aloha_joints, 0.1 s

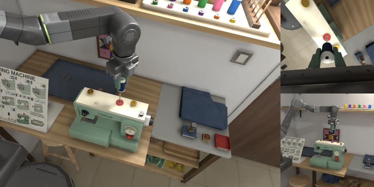R joints 48 39 51 0 90 72, 410 -484 399, 0 0 -100, 87 -49 0, 29. Torso joints 525. Base. Camera -25 -602 892, 64 6 -77, 23 -96 12
[0.833, 0.680, 0.885, -0.003, 1.577, 1.252, 0.27, 0.525, 0.000, 0.000, 0.000]

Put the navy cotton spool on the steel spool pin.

[0.832, 0.679, 0.899, -0.003, 1.565, 1.263, 0.24, 0.525, 0.000, 0.000, 0.000]
